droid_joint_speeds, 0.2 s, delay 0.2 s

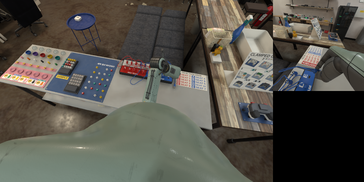R joints 1 16 107 -36 -96 91, 654 -126 174, 48 1 -88, -7 -100 -5, 1, tips 12 40 149, 22 66 151, 8 54 76, -14 52 68. Torso joints 616. Base. Camera 92 14 847, 45 11 -88, 23 -97 0

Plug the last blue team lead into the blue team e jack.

[0.29, -0.09, 0.20, 0.06, -0.17, -0.66, 1.00, 0.000, 0.000, 0.000, 0.000, 0.000, 0.000, 0.000, 0.000, 0.000, 0.000, 0.000, 0.000, 0.000, 0.000, 0.000, 0.00]
